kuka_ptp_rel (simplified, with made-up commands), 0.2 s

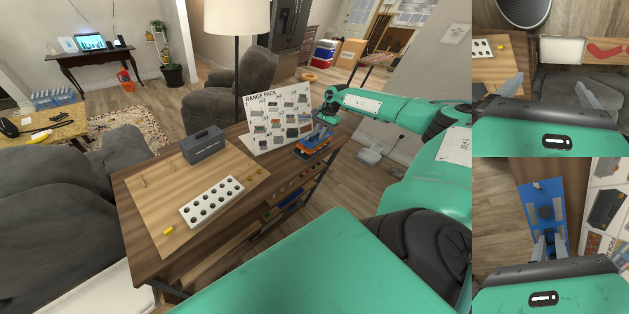R joints 106 80 -117 73 -83 80 -107, 515 -710 103, -1 2 -100, 99 15 -1, 19. L joints 151 69 -124 123 120 -100 50, 405 348 367, 0 0 -100, 0 100 0, 110. Torso joints 627. Base. Head -28 45. Camera 126 -39 600, 63 -33 -71, -46 -89 0

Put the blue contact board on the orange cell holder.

R: PTP_REL {A1 -0.61, A2 -0.10, A3 -0.15, A4 -0.05, A5 0.19, A6 -0.74, A7 -0.01}
R: GRIP(9.1)
L: PTP_REL {A1 -0.01, A2 -0.05, A3 0.00, A4 -0.01, A5 0.02, A6 0.02, A7 0.02}
